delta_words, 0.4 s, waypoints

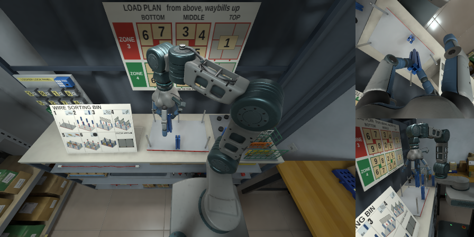R -47 414 370, 0 100 0, -100 0 7, 20, tips 0 -20 156, 98 0 156, 0 19 157, -108 0 151. Base. Camera 1550, 0 76 65, 100 0 0

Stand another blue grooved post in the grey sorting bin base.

R left 125 down 5 near 24 ccw 6 close 15t500511494i500500500m500480489r500500500
